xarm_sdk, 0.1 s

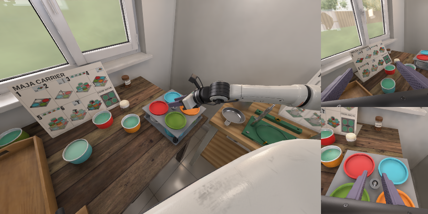R 510 -279 138, 68 25 -68, 35 -94 0, 42. L 312 377 339, 91 -36 -22, -37 -93 -1, 128. Base. Camera 143 -33 547, 64 -29 -71, -41 -91 0
right.set_servo_cartesian([509.5, -279.1, 137.7, 179.8, -46.9, 20.7])
right.set_gripper_position(278)
left.set_servo_cartesian([311.7, 377.1, 339.3, -177.6, -77.0, -23.9])
left.set_gripper_position(850)
base.move(0.0, 0.0, 0.0)

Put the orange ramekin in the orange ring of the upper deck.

right.set_servo_cartesian([513.2, -242.2, 156.0, 180.2, -45.1, 19.8])
right.set_gripper_position(543)
left.set_servo_cartesian([312.1, 377.3, 339.2, -177.7, -77.0, -23.8])
base.move(-0.1, 0.0, 0.0)
